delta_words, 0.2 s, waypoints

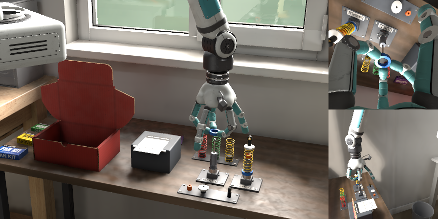R 141 524 1190, 0 100 0, -62 0 78, 25, tips 0 -21 132, 90 -29 145, 12 16 132, -12 17 132, -89 -29 145. Base. Camera 661, 0 36 93, 100 -1 0

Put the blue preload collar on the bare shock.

R down 8 tipaway 0 close 15t500505497i500500500m498496498r502496498l500500500
